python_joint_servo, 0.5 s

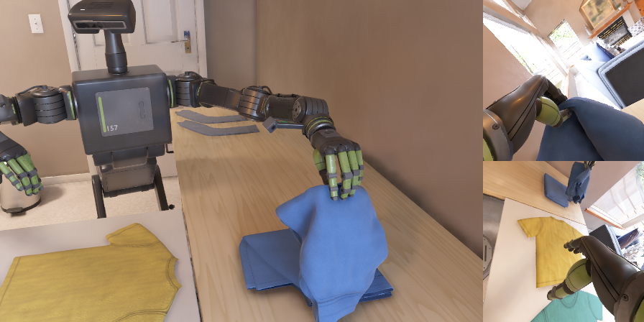R joints 88 80 -65 115 107 -75 -12, 402 -290 984, 1 0 -100, 65 76 0, 96, tips 15 -12 123, 21 106 124, 4 106 125, -13 107 122, -28 104 102. L joints 90 26 -64 31 81 -32 -15, 813 309 1038, 57 -9 -82, -81 14 -57, 4, tips 15 -30 124, 21 -49 125, 3 -48 126, -13 -48 122, -27 -49 110. Torso joints 310. Base. Camera 1402 -104 1423, -85 32 -41, 36 93 -2
right.servo_j([1.532, 1.393, -1.131, 2.016, 1.872, -1.300, -0.213])
right.gripper.move(0.096)
right.move_thumb(0.015, -0.012, 0.123)
right.move_index(0.021, 0.106, 0.124)
right.move_middle(0.004, 0.106, 0.125)
right.move_ring(-0.013, 0.107, 0.122)
right.move_little(-0.028, 0.104, 0.102)
left.servo_j([1.579, 0.462, -1.109, 0.532, 1.420, -0.565, -0.261])
left.gripper.move(0.004)
left.move_thumb(0.015, -0.030, 0.124)
left.move_index(0.021, -0.049, 0.125)
left.move_middle(0.003, -0.048, 0.126)
left.move_ring(-0.013, -0.048, 0.122)
left.move_little(-0.027, -0.049, 0.110)
torso.move(0.310)
base.move(0.000, 0.000, 0.000)

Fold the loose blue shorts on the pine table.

right.servo_j([1.527, 1.396, -1.133, 2.019, 1.870, -1.293, -0.215])
right.move_little(-0.028, 0.105, 0.102)
left.servo_j([1.517, 0.547, -1.166, 0.686, 1.378, -0.514, -0.139])
left.gripper.move(0.000)
left.move_thumb(0.019, -0.065, 0.109)
left.move_index(0.019, -0.028, 0.115)
left.move_middle(0.005, -0.036, 0.120)
left.move_ring(-0.013, -0.047, 0.122)
torso.move(0.312)
